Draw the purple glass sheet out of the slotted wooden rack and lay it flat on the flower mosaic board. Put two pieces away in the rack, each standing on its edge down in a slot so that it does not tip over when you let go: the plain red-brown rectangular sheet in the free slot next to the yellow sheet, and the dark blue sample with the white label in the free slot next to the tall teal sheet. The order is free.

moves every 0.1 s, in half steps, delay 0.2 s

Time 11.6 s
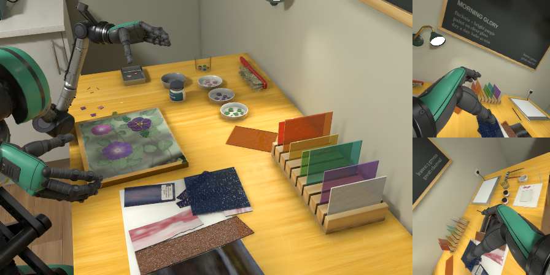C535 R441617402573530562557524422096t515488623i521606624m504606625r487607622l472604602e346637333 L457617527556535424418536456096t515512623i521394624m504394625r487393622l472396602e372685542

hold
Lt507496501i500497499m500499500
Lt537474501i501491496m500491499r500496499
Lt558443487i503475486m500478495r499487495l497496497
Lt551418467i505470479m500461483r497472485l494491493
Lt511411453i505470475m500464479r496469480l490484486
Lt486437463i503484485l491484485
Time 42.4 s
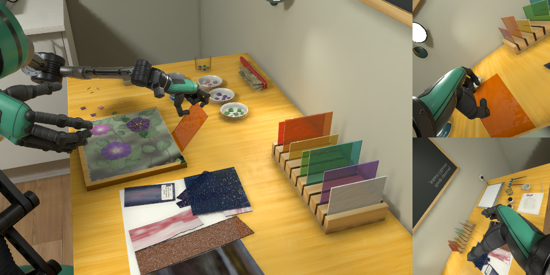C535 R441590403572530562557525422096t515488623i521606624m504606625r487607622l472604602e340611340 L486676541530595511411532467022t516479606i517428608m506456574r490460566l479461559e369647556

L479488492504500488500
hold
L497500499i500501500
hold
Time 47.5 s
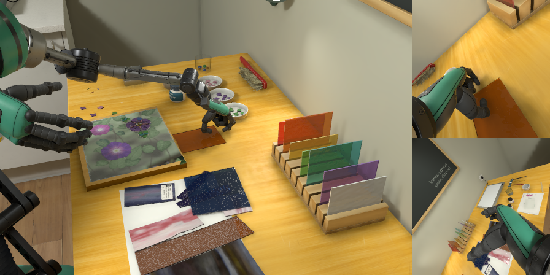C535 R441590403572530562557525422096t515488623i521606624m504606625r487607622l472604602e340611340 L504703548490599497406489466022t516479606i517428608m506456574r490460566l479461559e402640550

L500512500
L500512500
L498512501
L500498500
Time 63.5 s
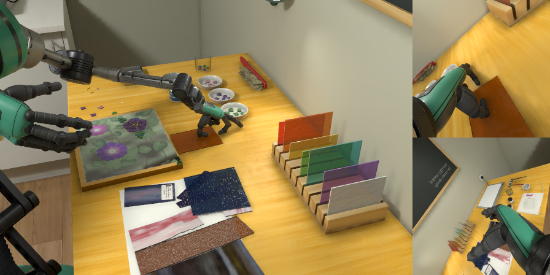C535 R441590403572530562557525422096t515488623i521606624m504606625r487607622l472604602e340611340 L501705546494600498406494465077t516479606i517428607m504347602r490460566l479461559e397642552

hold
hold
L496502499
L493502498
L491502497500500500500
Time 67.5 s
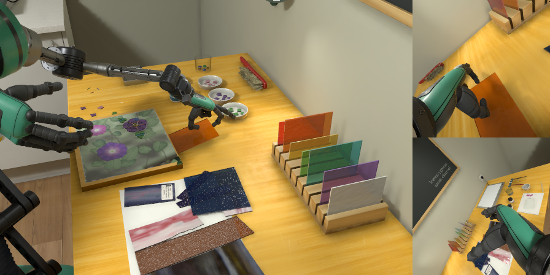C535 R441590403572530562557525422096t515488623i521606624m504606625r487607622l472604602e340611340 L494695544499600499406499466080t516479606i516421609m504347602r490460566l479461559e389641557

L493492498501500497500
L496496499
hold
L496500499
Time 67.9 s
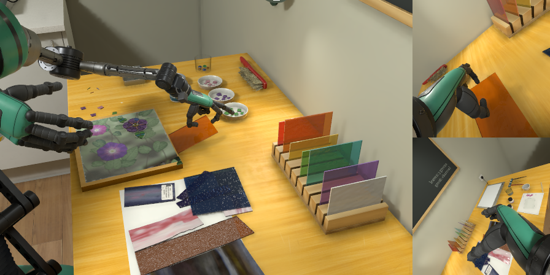C535 R441590403572530562557525422096t515488623i521606624m504606625r487607622l472604602e340611340 L493692544502600500406502466080t516479606i516421609m504347602r490460566l479461559e387641558

hold
Lm500502503
Lm500511510
Lm499511510
Lm499511510
Lm499512509
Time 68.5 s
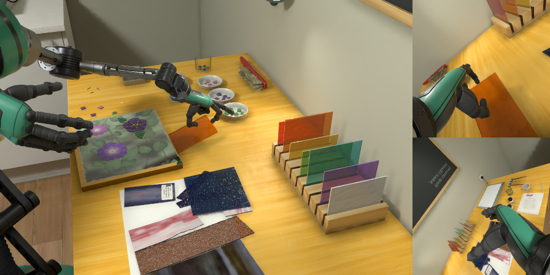C535 R441590403572530562557525422096t515488623i521606624m504606625r487607622l472604602e340611340 L493692544502600500406502466077t516479606i516422609m504353608r490460566l479461559e386641558

Lm499512508
Lm499513508
Lm500513507
Lm500513506
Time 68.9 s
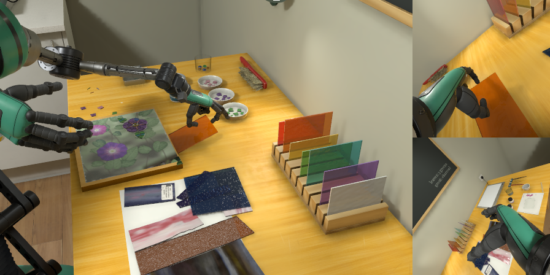C535 R441590403572530562557525422096t515488623i521606624m504606625r487607622l472604602e340611340 L493692544502600500406502466070t516479606i516422609m503368619r490460566l479461559e386641558

Lm501513505
Lm501514505
Lm501514504
Lm501514503
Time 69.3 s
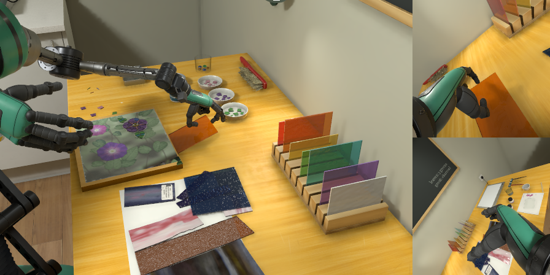C535 R441590403572530562557525422096t515488623i521606624m504606625r487607622l472604602e340611340 L493692544502600500406502466063t516479606i517422609m502381626r490460566l479461559e386641558

Lm501514502
Lm501514502
L495498497501500497500m501514501
L493496498m501514500
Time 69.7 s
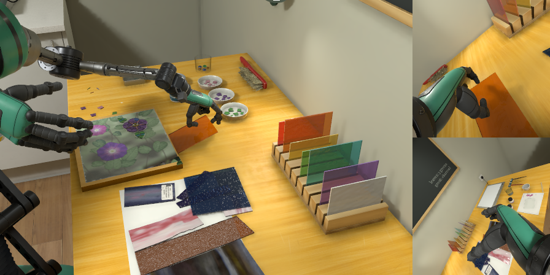C535 R441590403572530562557525422096t515488623i521606624m504606625r487607622l472604602e340611340 L493692544502600500406502466053t516479606i517422609m503401630r490460566l479461559e386641558

L492494496501500496500m501511499
L492492496502498493500m501509499
L491492497502498493500m501507498
L488490496504500492500m501506498
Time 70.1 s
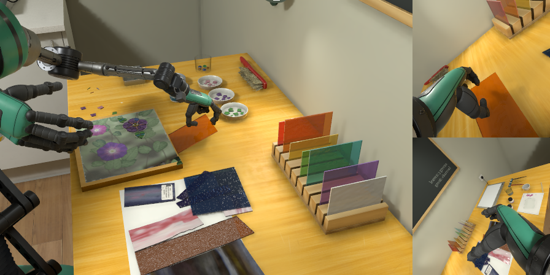C535 R441590403572530562557525422096t515488623i521606624m504606625r487607622l472604602e340611340 L493691543505600501406506466046t516479606i517422609m503416630r490460566l479461559e384642558

L488488496503500491500m501505498
L488488496503500491500m501505498
L488488496503500491500m501505498
L486488496505500490500m501505498
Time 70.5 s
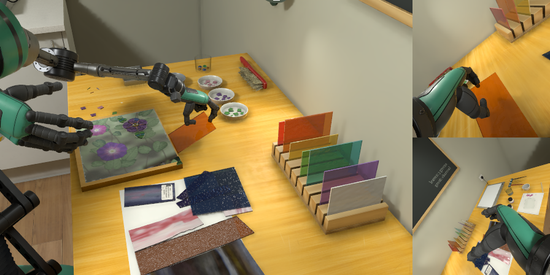C535 R441590403572530562557525422096t515488623i521606624m504606625r487607622l472604602e340611340 L492688543512599504407513466043t516479606i517422609m503422628r490460566l479461559e380643558

L486488496505500490500
L485488494503500491500m501504498
L485490494503500489500m501505497
L486490496503500489500m502505497
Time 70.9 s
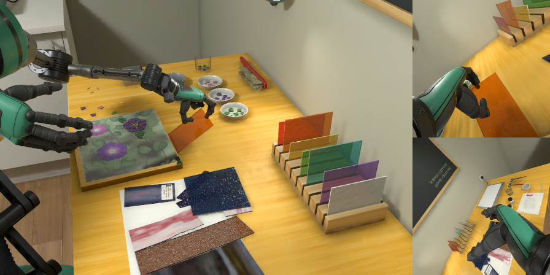C535 R441590403572530562557525422096t515488623i521606624m504606625r487607622l472604602e340611340 L490685542519598507408520466041t516479606i517422609m503425626r490460566l479461559e377644558

L486492496503500491500m502506497
L485492494505500490500m502505499
L485492494505500490500m502504500
L485492494503500491500m501502502
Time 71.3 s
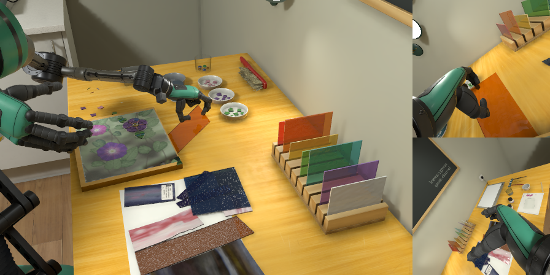C535 R441590403572530562557525422096t515488623i521606624m504606625r487607622l472604602e340611340 L488682542528596510410530467038t516479606i517423608m504429624r490460566l479461559e370646557

L485492494503498491500m501501502
L485492494503498491500m500499502
L484492495503500491500m500498501
L484492495503500491500m500499499
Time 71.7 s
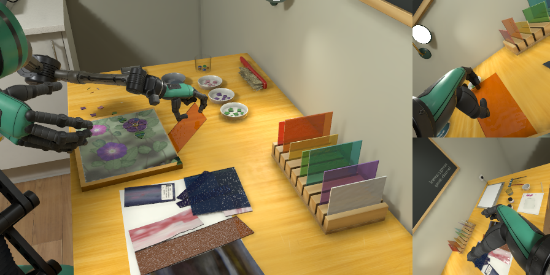C535 R441590403572530562557525422096t515488623i521606624m504606625r487607622l472604602e340611340 L486680541535593512413537468038t516479606i518424608m505429626r490460566l479461559e367648555

L485492494504500488500
L485494494504500488500m500500499
L484494495503500491500
L485494494503500491500
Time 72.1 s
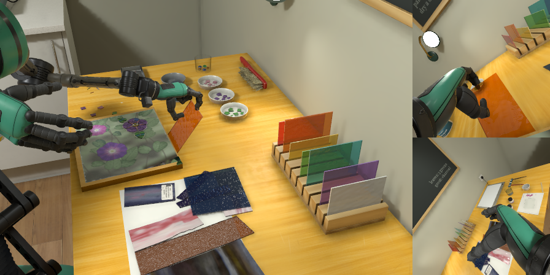C535 R441590403572530562557525422096t515488623i521606624m504606625r487607622l472604602e340611340 L483677540543589516416546469039t516479606i517424609m504428626r490460566l479461559e360650552

L488494496503500491500
L489496497502500493500
L491498497503500495500
L493500498503500495500
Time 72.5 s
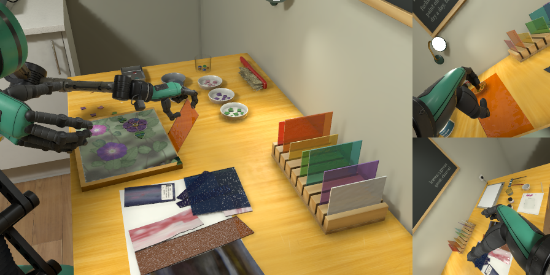C535 R441590403572530562557525422096t515488623i521606624m504606625r487607622l472604602e340611340 L480676539548586517419551470039t516479606i517424608m503428626r490460566l479461559e356652550

L493500498
L496502499499500498500
hold
hold
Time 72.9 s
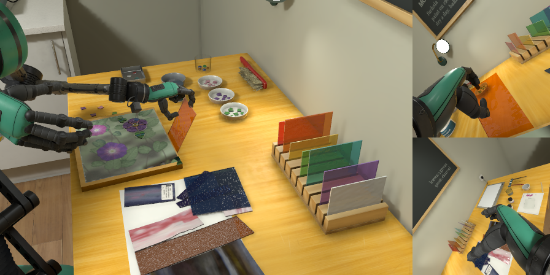C535 R441590403572530562557525422096t515488623i521606624m504606625r487607622l472604602e340611340 L479675538551584519421555471039t516479606i517424608m503428626r490460566l479461559e353652549

L500502500
L497502499502500499500
L495500497501500497500
L491498497501500496500
L488498496502500493500
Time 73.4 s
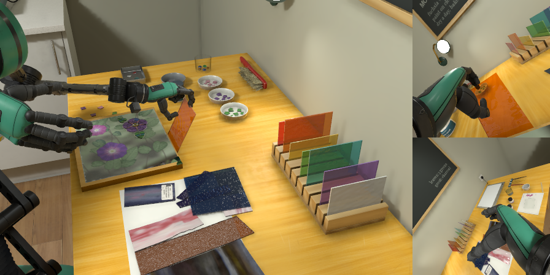C535 R441590403572530562557525422096t515488623i521606624m504606625r487607622l472604602e340611340 L478675538552583519422556472039t516479606i517424608m503427626r490460566l479461559e352653548

L485498494505498490500
L481496494504498488500
L479496494504500486500
L479496494504500486500
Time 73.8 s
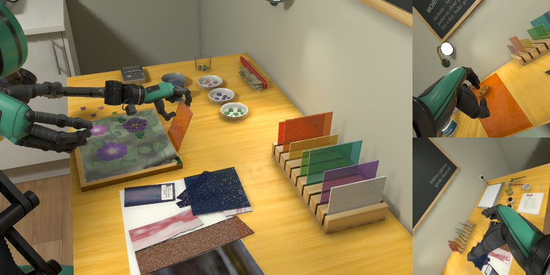C535 R441590403572530562557525422096t515488623i521606624m504606625r487607622l472604602e340611340 L476674537556580521425560473039t516479606i517424608m503427626r490460566l479461559e348654545

L481496494504500486500
L481498494506500485500
L479498492506500485500
L479498492504500488500
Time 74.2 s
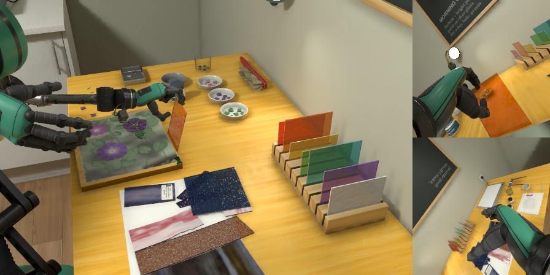C535 R441590403572530562557525422096t515488623i521606624m504606625r487607622l472604602e340611340 L472673536564573523431568474038t516479606i517425608m503428626r490460566l479461559e341656537

L480500492504500488500
L481500494506500485500
L479500494506500485500
L479500492506500485500
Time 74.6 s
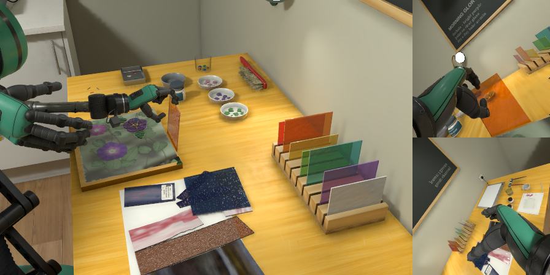C535 R441590403572530562557525422096t515488623i521606624m504606625r487607622l472604602e340611340 L467672534572565526439576478038t516479606i517426608m503428626r490460566l479461559e332659521

L500500500500500500500
hold
hold
hold
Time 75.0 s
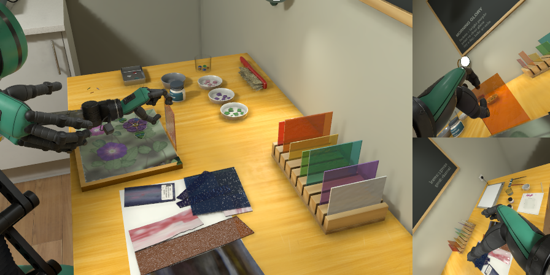C535 R441590402572530562557525422096t515488623i521606624m504606625r487607622l472604602e340611340 L465672533575560528444580479037t516479606i517426608m503428626r490460566l479461559e331660511

hold
Lm501501500e499494523
Lm501502500
hold
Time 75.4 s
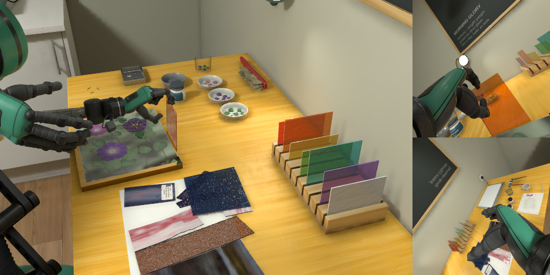C535 R441590403572530562557525422096t515488623i521606624m504606625r487607622l472604602e340611340 L466672534574561527442579479037t516479606i517426608m503428626r490460566l479461559e331660513

hold
hold
hold
hold
hold
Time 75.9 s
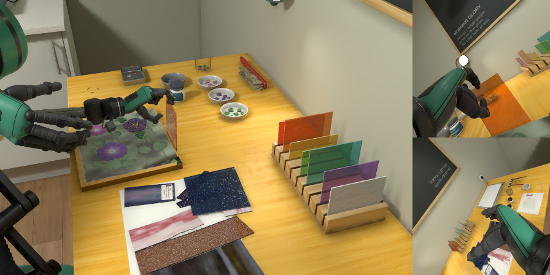C535 R441590403572530562557525422096t515488623i521606624m504606625r487607622l472604602e340611340 L466672534574561527442579479037t516479606i517427608m504429626r490460566l479461559e331659516

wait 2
Le499496517
Le501488548
L500500500e505482572
Le510476581
Le514470582
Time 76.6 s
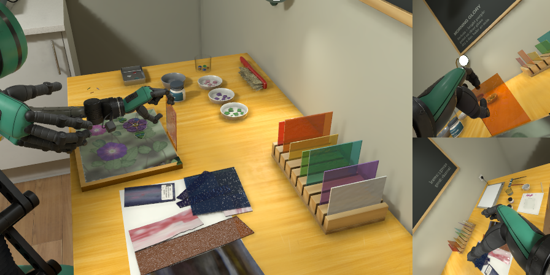C535 R441590402572530562557525422096t515488623i521606624m504606625r487607622l472604602e340611340 L466672534574561527442579479036t516479606i517427608m504429626r490460566l479461559e331657525

Le520466580
L501500497e526464578
Le525470561
hold
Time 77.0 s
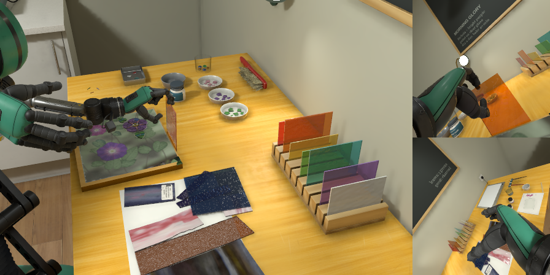C535 R441590403572530562557525422096t515488623i521606624m504606625r487607622l472604602e340611340 L466672534574561527443579479036t516479606i517427608m504429626r490460566l479461559e335650542

hold
hold
L498500501
hold
L496500499
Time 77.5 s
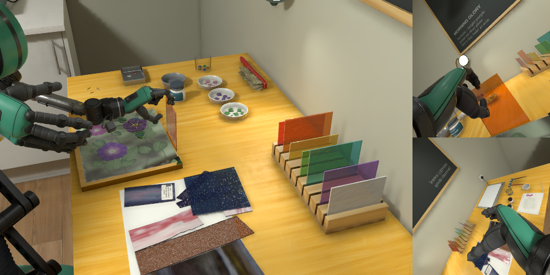C535 R441590402572530562557525422096t515488623i521606624m504606625r487607622l472604602e340611340 L466672534574561527443579479037t516479606i517427608m504429626r490460566l479461559e337648546

L491500497
L488500496
L488500496
L488500496
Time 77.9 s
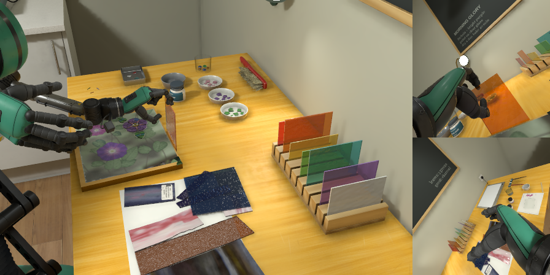C535 R441590403572530562557525422096t515488623i521606624m504606625r487607622l472604602e340611340 L465672533574561527442579479037t516479606i517427608m504429626r490460566l479461559e336648546

L488500496
L490500495
L491500497
L493500498e497494505
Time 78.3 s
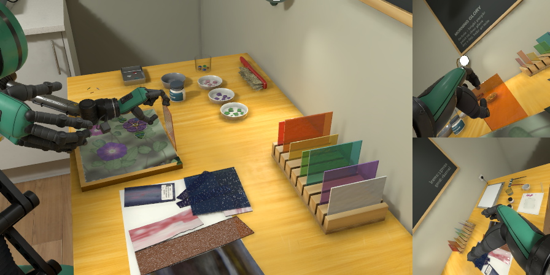C535 R441590403572530562557525422096t515488623i521606624m504606625r487607622l472604602e340611340 L462672532574561527442579479036t516479606i517427608m504429626r490460566l479461559e333647545

hold
hold
L500500500
hold
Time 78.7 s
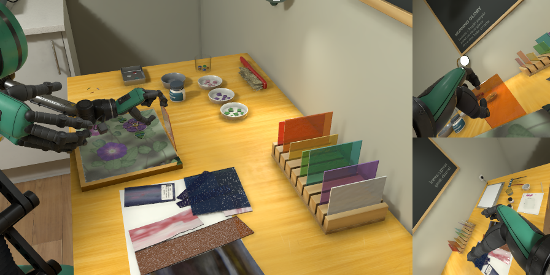C535 R441590403572530562557525422096t515488623i521606624m504606625r487607622l472604602e340611340 L460672532574561527442579479036t516479606i517427608m504429626r490460566l479461559e333646545

hold
L500498500
L500496500
L500494500
L501492502
L501486502
L502478499
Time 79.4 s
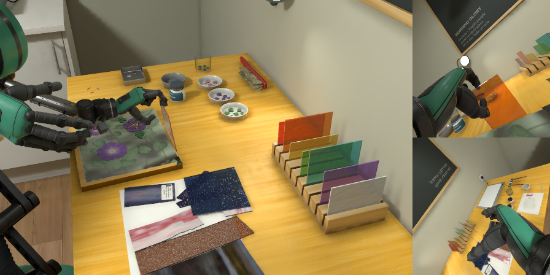C535 R441590403572530562557525422096t515488623i521606624m504606625r487607622l472604602e340611340 L460671532574561527442579479036t516479606i517427608m504429626r490460566l479461559e333646546

L504474501501498508500
L504474501501496516500
L506474498505492528500
L508478497508490537500
